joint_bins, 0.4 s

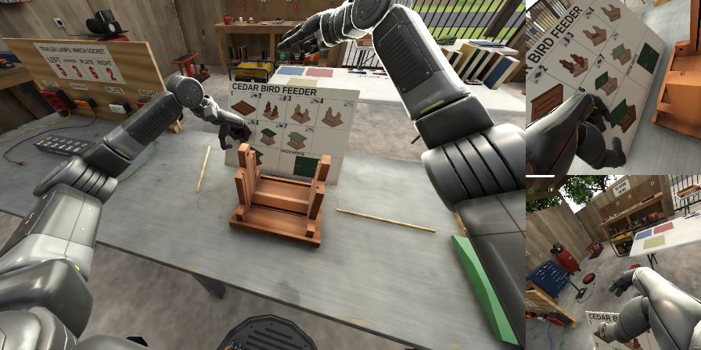R joints 100 -1 -46 43 73 -53 61, 696 125 382, 1 90 -43, 100 -2 0, 54, tips 15 12 125, 24 81 125, 6 81 125, -10 40 66, -22 39 59. L joints 78 49 -54 86 84 -76 -9, 578 253 114, -4 -2 -100, -76 65 2, 16, tips 17 -25 107, 17 -69 108, 6 -43 74, -10 -40 66, -22 -39 59. Torso joints 230. Base. Head 16 40. Camera 126 25 479, 67 21 -71, 27 -96 -3

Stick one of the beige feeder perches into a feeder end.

128 128 128 128 128 128 128 143 128 128 128 128 128 128 128 128 128 128 128 128 128 128 128 116 136 140 80 170 105 21 28 128 130 128 128 131 128 128 127 128 128 128 129 129 128 129 128 128 128 128 128 128
